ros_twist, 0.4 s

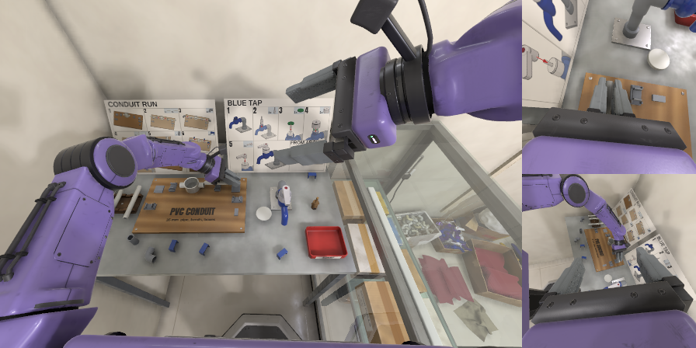R 371 -37 495, 37 73 -58, 91 -17 37, 94. L 613 110 40, 2 -71 -71, -100 -3 0, 14. Base. Camera 127 2 677, 64 2 -77, 2 -100 0

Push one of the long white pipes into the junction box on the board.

right_twist: {linear: {x: 0.000, y: 0.000, z: 0.000}, angular: {x: 0.00, y: 0.00, z: 0.00}}
right_gripper: {position: 0.094}
left_twist: {linear: {x: 0.000, y: 0.002, z: -0.022}, angular: {x: 0.00, y: 0.00, z: 0.00}}
left_gripper: {position: 0.007}
cmd_vel: {linear: {x: 0.000, y: 0.000}, angular: {z: 0.000}}
